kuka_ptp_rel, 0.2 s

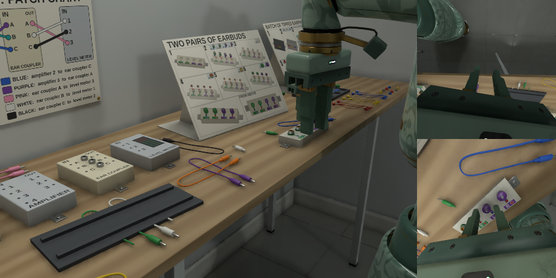R joints 115 14 -128 111 111 -61 153, 404 -58 54, -1 1 -100, -72 -69 0, 32. L joints 83 101 -68 132 133 -113 -138, 309 426 189, -1 0 -100, 45 89 0, 29. Torso joints 287. Base. Camera 211 1090 405, 38 -86 -35, -92 -40 0

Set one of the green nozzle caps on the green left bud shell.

R: PTP_REL {A1 3.62, A2 4.02, A3 0.28, A4 2.30, A5 2.94, A6 -2.22, A7 -3.17}
R: GRIP(33.8)
L: PTP_REL {A1 -0.04, A2 -0.20, A3 0.09, A4 -0.03, A5 0.06, A6 -0.15, A7 0.25}
